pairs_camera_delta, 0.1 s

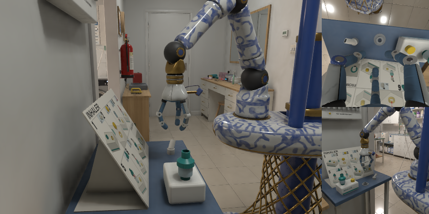R 50 63 813, 1 98 21, -32 20 -93, 51, tips 0 -34 147, 29 17 146, -29 17 147. Base. Camera 390, 0 -98 -21

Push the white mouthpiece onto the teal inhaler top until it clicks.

position x=-3 y=+11 z=+44 rotation rx=-0.2 ry=-23.5 rz=-5.1 grip=+1 thumb thumb_x=+0 thumb_y=+0 thumb_z=+0 index index_x=+0 index_y=+0 index_z=+0 middle middle_x=+0 middle_y=+1 middle_z=+0 | base forward=+0 left=+0 turn_left=+0.0
